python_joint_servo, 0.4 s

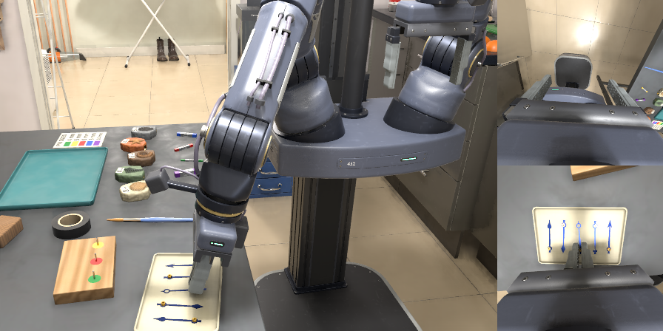R joints -3 50 -42 76 -2 48 74, 525 -463 19, -3 -26 -97, -99 11 0, 5. L joints -54 31 -9 83 -9 80 48, 373 -62 255, 0 0 -100, 0 -100 0, 110. Torso joints 510. Camera 1091 -516 484, -88 20 -44, 21 98 1
right.servo_j([-0.047, 0.872, -0.736, 1.333, -0.038, 0.838, 1.298])
right.gripper.move(0.005)
left.servo_j([-0.937, 0.548, -0.162, 1.451, -0.163, 1.403, 0.836])
left.gripper.move(0.110)
torso.move(0.510)

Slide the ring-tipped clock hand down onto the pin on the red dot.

right.servo_j([-0.053, 0.835, -0.746, 1.331, -0.047, 0.870, 1.282])
